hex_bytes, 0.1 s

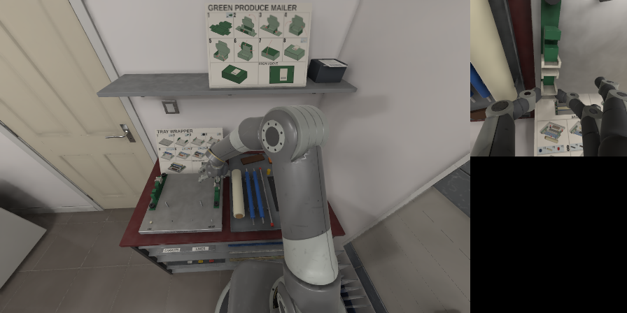R -104 705 572, -11 94 33, -99 -10 -5, 22, tips 0 -24 175, 30 95 176, 0 21 178, -30 98 176. Base. Camera 816, 0 69 72, 100 0 0

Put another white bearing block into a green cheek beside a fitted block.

811809815800800800F3C800800800800800800800800800800800800800800800
